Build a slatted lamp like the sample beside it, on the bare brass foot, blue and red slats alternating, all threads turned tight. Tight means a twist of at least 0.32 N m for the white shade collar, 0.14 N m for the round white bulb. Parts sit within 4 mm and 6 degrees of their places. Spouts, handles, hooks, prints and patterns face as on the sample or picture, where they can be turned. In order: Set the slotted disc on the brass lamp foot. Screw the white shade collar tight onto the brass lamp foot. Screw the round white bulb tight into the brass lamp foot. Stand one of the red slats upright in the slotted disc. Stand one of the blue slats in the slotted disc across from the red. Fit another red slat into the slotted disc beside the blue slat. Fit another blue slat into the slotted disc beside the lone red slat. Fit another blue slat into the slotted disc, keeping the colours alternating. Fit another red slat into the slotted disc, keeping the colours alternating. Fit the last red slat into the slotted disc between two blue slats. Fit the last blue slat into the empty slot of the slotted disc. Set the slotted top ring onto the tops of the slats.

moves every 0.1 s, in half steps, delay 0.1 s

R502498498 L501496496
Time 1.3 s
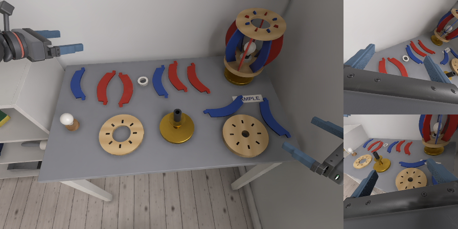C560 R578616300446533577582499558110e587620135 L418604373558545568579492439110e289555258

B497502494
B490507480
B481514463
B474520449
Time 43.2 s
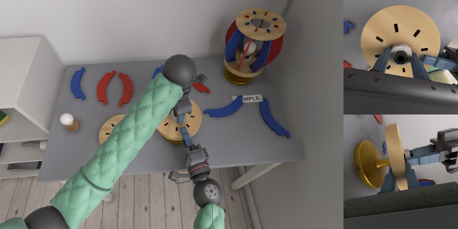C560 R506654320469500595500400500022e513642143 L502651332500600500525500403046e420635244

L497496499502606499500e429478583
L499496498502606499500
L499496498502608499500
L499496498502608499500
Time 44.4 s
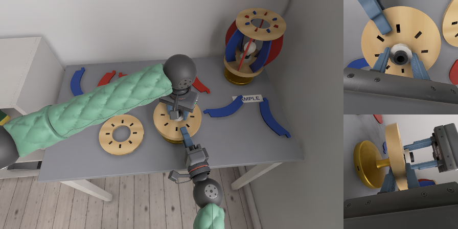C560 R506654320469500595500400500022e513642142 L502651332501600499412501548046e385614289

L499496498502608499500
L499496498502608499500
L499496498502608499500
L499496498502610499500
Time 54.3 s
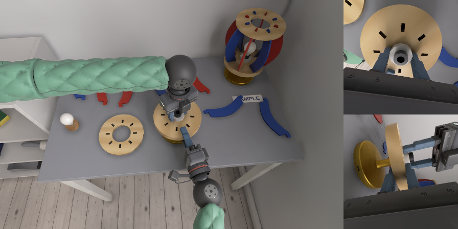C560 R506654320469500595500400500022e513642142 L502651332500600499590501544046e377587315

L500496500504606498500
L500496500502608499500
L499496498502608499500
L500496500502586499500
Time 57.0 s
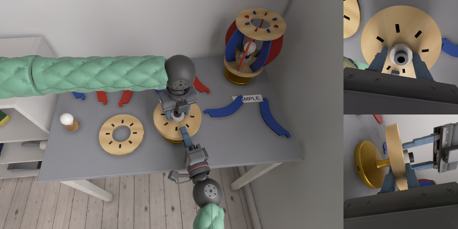C560 R505654320469500595500400500022e513642142 L502651332501600499591500541056e377586315

L499498498500400500500
L501498497500400500500
L500498496498400501500
L501498497498400501500
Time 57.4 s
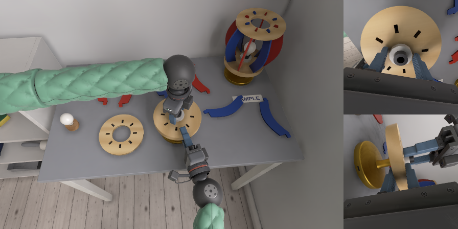C560 R505654320469500595500400500022e513642142 L502651332501600499538500593056e377595308

L501498497500396500500
L501496497501420502500e516528474
L499496498501462502500
hold
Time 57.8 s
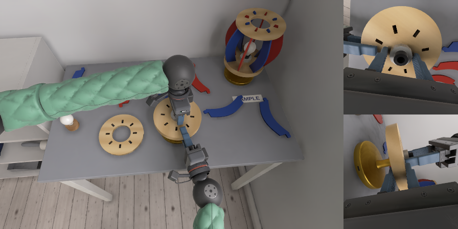C560 R505654320469500595500400500022e513642142 L502651332501600499471501596056e379603301

hold
L501498497
hold
hold
hold
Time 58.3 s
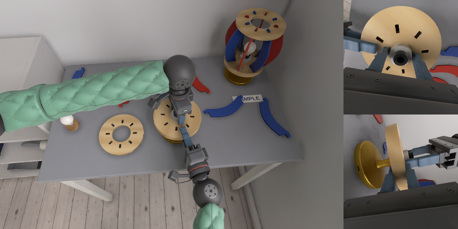C560 R505654320469500595500400500022e513642142 L502651332501600500466501594056e380603301

hold
L501498497500500500496
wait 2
L500496496500500500496
hold
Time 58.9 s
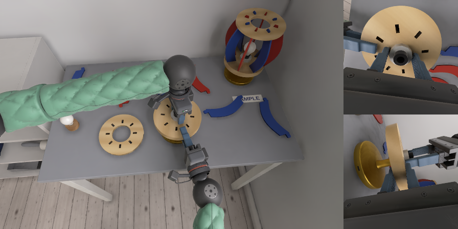C560 R505654320469500595500400500022e513642142 L502651332501600499466501594048e380603301

L501498497500500500496
hold
L501498497500500500496
L501498497500520500500
L501496497502558499500
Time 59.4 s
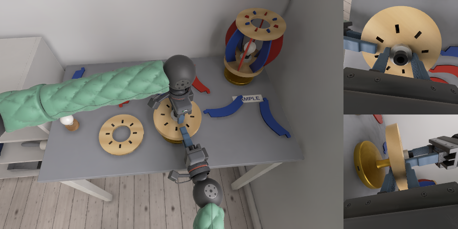C560 R505654320469500595500400500022e513642142 L502651332501600499466501594047e380603301

L501496497502586499500
L503496496499598498500
L502496495500580500500
L500496496500542500500
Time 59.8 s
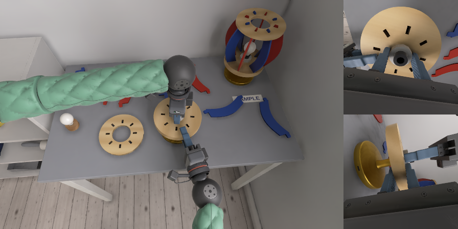C560 R505654320470500595500400500022e512642142 L502652332501600500516500599048e378597306

hold
L502496495500504500506
hold
hold
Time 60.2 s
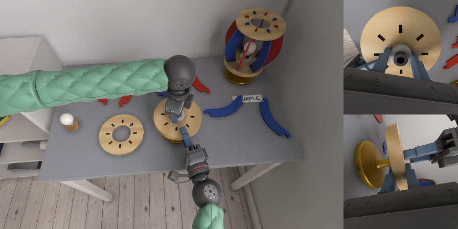C560 R505654320469500595500400500022e512642142 L502652332501600500534500594046e378595308

hold
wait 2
L502496495500540500504
L503496496500578500500
L500496496500596500500
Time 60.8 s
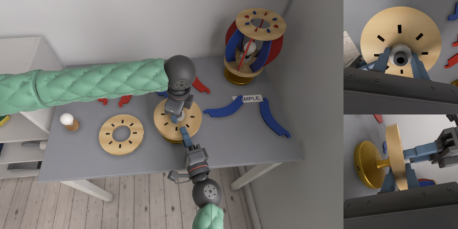C560 R506654320470500595500400500022e512642142 L502652332500600500543500590046e378594309

L500496496500596500504
L501496493500566500500
L499496494500526500500
L498496496500508500504
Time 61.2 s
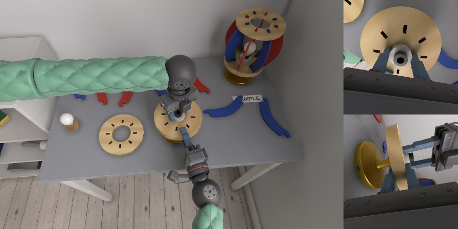C560 R505654320470500595500400500022e512642142 L502652332500600500585500553047e378587314

L498496496
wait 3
L498496496500504500518
hold
hold
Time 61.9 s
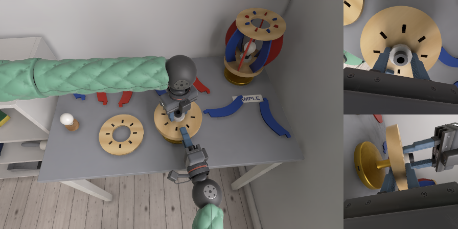C560 R505654320470500595500400500022e512642142 L502652332500600500586500551046e377587314

hold
hold
hold
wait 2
L501482497500500500497
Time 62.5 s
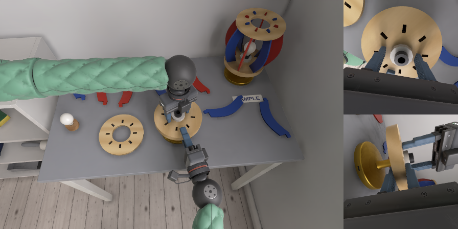C560 R505654320469500595500400500022e512642142 L502651332500600499587500550064e377587315

L499464498
L493438499500496500500
L481424498500490500500
L457422498500480500500
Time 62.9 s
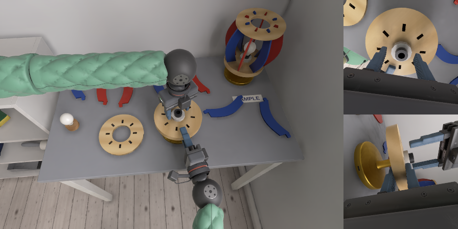C560 R505654320469500595500400500022e512642142 L501645332500600499586500551061e376585316

L431436500500470500500
L413460500500464500500
L404478499501462502500
L401492501501462502500
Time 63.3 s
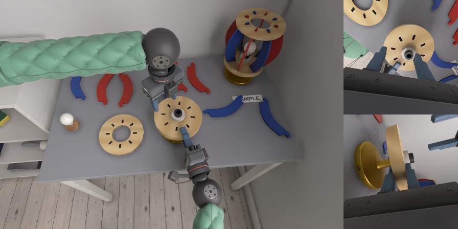C560 R505654320469500595500400500022e512642142 L488632333501600500575499566061e363580316

L402500500500462500500
L398504500498460501500
L398506500498460501500
L401506501500462500500
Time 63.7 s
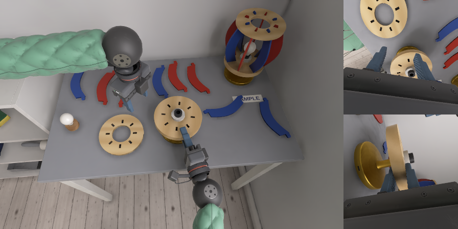C560 R506654320469500595500400500022e512642142 L467632333500600500553500585061e343576311

L400506499500462500500
L401506501500462500500
L399506502501462502500
L400506499501462502500
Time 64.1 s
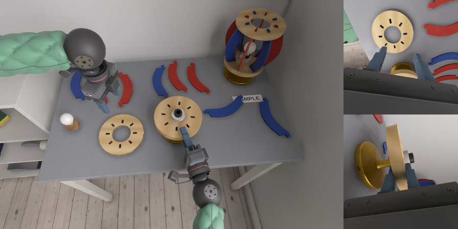C560 R506654320469500595500400500022e512642142 L445634334501600500527500596061e323568304

L402504498500462500500
L398508500500460500500
L401510501500462500500
L402520500498460501500
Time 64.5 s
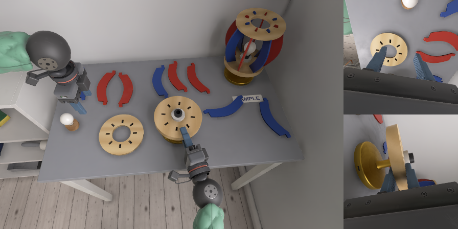C560 R506654320469500595500400500022e512642142 L424636335500600500498500600061e306555297

L408528502498462501500
L418546500500462500500
L433558499501464502500
L457558498501472502500
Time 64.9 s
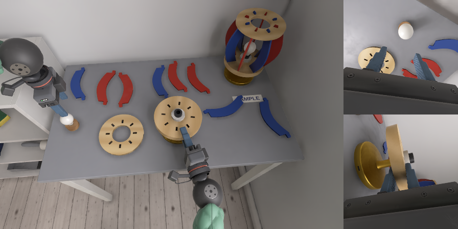C560 R506654320469500595500400500022e512642142 L404643335500600500470500595061e295541291

L478546500500480500500
L492524497
hold
hold
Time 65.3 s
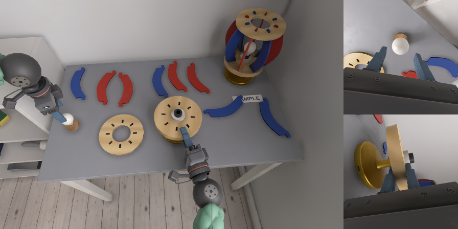C560 R506654320469500595500400500022e512642142 L398653335500600500456500590061e294542290

hold
hold
hold
L500496500
hold
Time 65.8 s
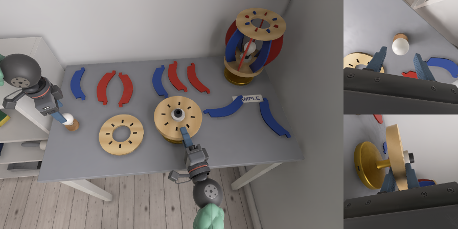C560 R506654320469500595500400500022e513642142 L398653335500600500456500590061e294542290

hold
hold
L500504496
L500512496
L500528496
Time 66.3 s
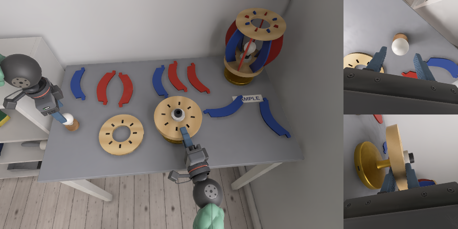C560 R506654320469500595500400500022e513642142 L398654335500600500456500590061e294543290

L500538496e512528501
L502540495e514530502
L501536497
L501526497
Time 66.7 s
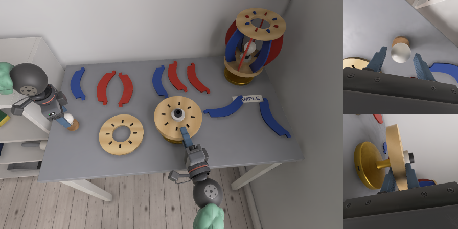C560 R506654320469500595500400500022e512641142 L398662335500600500456500590061e296547290

L501514497
hold
hold
hold
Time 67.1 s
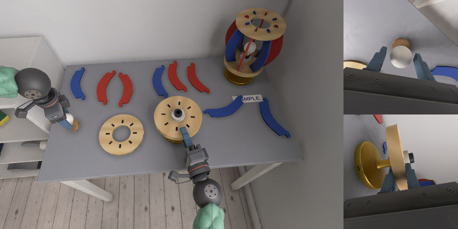C560 R506654320469500595500400500022e512641142 L398665335500600500456500590061e297550289

L499496498500498500496
hold
hold
hold
L501498497501500502496
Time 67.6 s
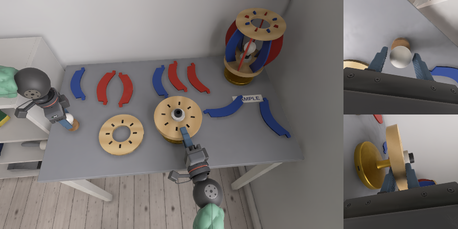C560 R506654320469500595500400500022e512641142 L398665335500600500455500589057e297550289

hold
L501496497500500500496
hold
L501496497500500500496
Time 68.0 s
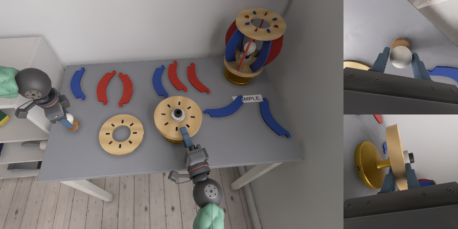C560 R506654320469500595500400500022e512641142 L398665335500600500455500589049e297550289

hold
L501498497502500499496
hold
hold
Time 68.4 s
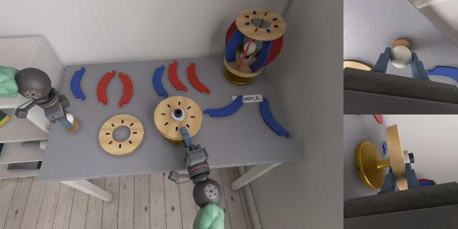C560 R506654320469500595500400500022e512641142 L398665335500600500455500589044e297550289

hold
L501484497500500500496
L501464497
L504436498500496500500
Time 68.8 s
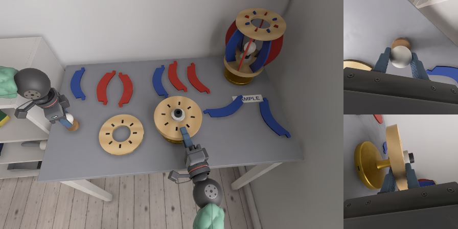C560 R506654320469500595500400500022e512641142 L398664335500600500455500589044e297549289

L510414497500490500500
L521400499500480500500
L534398497498470501500
L554408496498464501500
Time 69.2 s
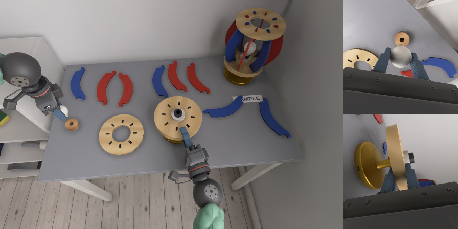C560 R506654320469500595500400500022e512641142 L400648335500600501448500586044e294541290

L571424495500464500500
L589438495500462500500
L596456496500464500500
L602470495500464500500
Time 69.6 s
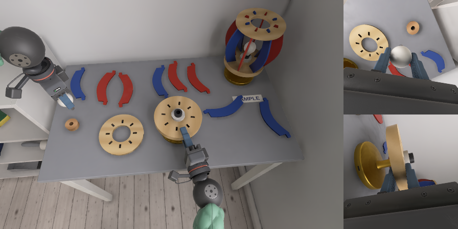C560 R506654320469500595500400500022e512641143 L414632335500600500427500569044e300546294

L607478495500462500500
L608482495500462500500
L607484495502464499500
L610484494502464499500
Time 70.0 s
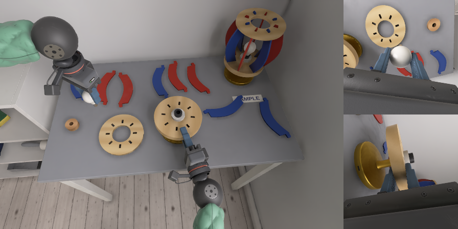C560 R506654320469500595500400500022e512641142 L436627334500600499411500546044e316566299

L608484495500464500500e606568527
L608484495500462500500
L607482495502462499500
L607484493502462499500
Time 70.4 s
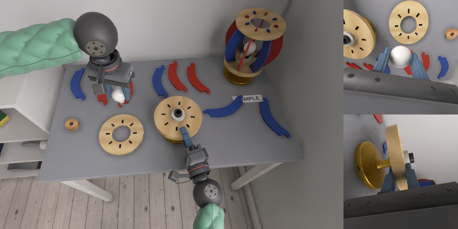C560 R506654320469500595500400500022e512641142 L460624334500600499402500520044e338581304

L608486495500464500500
L608492495500464500500e613526523
L608498495500464500500e605506529
L598516495502464499500e598514515
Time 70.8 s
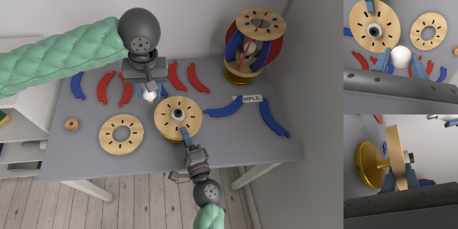C560 R506654320469500595500400500022e513642142 L483622333500600499400500493044e362591308

L584534495502466499500
L557540495502476499500
L531536496502478499500
L510520497500454500500
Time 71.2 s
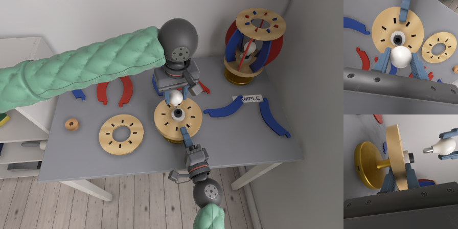C560 R506654320469500595500400500022e513642142 L501628333500600500405499470044e379595308

L504506498500422500500
L501498497500408500500e525542464
L500498496502404499500
L500496496500402500500
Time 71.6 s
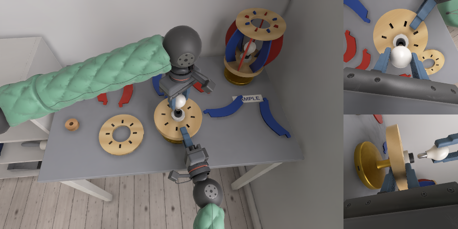C560 R506654320469500595500400500022e513642142 L502631333500600499430499429044e383603302

L501498497501410502500e531540458
L501498497501442502500
hold
hold
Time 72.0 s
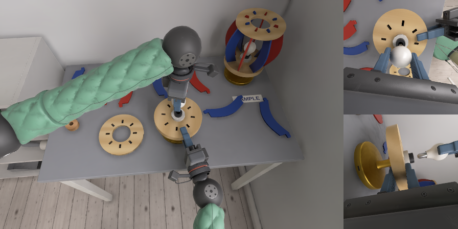C560 R506654320469500595500400500022e513642142 L502632332500600499482499402044e388611293

L499496498500500500500
hold
hold
L503500496
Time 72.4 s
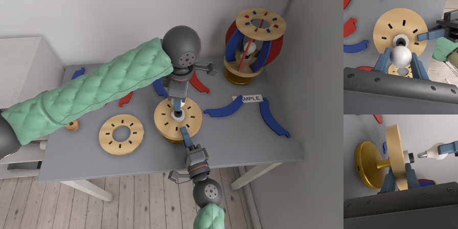C560 R506654320469500595500400500022e513642142 L502631333500600499484499401044e387611293

L503502496
L503508496
L501512497
L501512497
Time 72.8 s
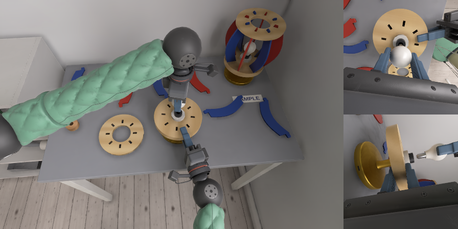C560 R506654320469500595500400500022e513642142 L502633332500600499484499401044e388611293

L501512497
L501510497
L499506498
hold
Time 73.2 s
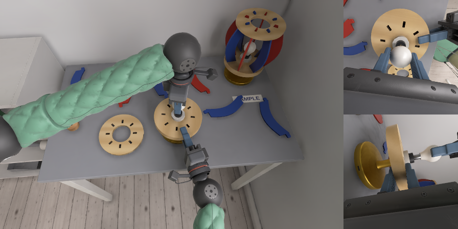C560 R506654320469500595500400500022e513642142 L503636332500600499484499401044e387612292

hold
hold
L501498497
L501500497
L500504496
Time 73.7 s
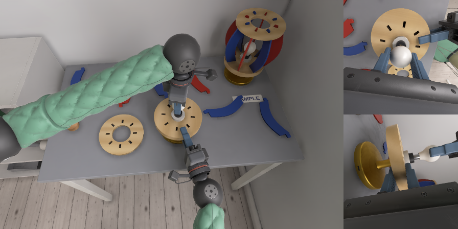C560 R506654320469500595500400500022e513642142 L502636333500600499484499401044e387612292

L501506497
L501506497
L501502497
L501500497
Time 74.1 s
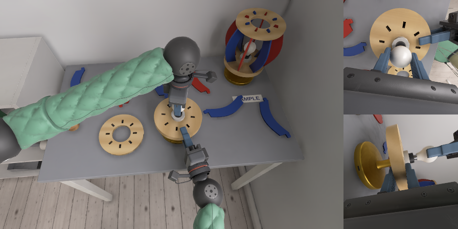C560 R506654320469500595500400500022e513642142 L502638332500600499484499401044e387613291

hold
hold
L501500497500544500508
L501500497500588500500e480456550
L501500497499606498500
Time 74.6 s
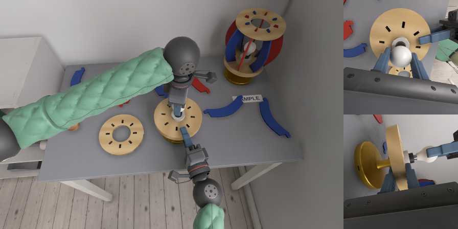C560 R506654320469500595500400500022e513642142 L502638332500600499472499404044e386611293

L501500497499606498500
L501500497502608499500e486448549
L501500497502610499500
L501500497499608498500
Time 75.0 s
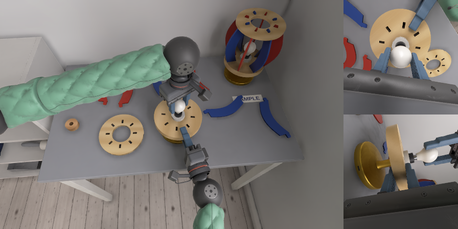C560 R506654320469500595500400500022e513642142 L502638332500600499413500451044e381600304

L501500497499610498500
L501500497500610500500
L502498499500608500500e499454536
L501498497499610498500
